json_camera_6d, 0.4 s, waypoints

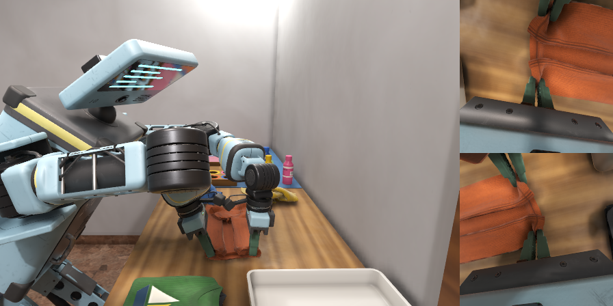R -53 262 824, 37 91 21, 2 22 -98, 6. L 62 263 838, -10 97 22, -4 -22 97, 6. Base. Camera 455, 2 -98 -22
{"right": {"position": [-0.053, 0.262, 0.824], "rotation": [0.929, -0.366, -0.060, 0.023, 0.216, -0.976], "gripper": 0.006}, "left": {"position": [0.062, 0.263, 0.838], "rotation": [-0.994, -0.087, -0.060, -0.040, -0.220, 0.975], "gripper": 0.006}, "base": [0.000, 0.000, 0.000]}

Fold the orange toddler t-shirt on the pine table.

{"right": {"position": [-0.053, 0.265, 0.827], "rotation": [0.932, -0.359, -0.058, 0.022, 0.216, -0.976], "gripper": 0.007}, "left": {"position": [0.062, 0.266, 0.842], "rotation": [-0.994, -0.093, -0.062, -0.039, -0.223, 0.974], "gripper": 0.007}, "base": [0.000, 0.000, 0.000]}
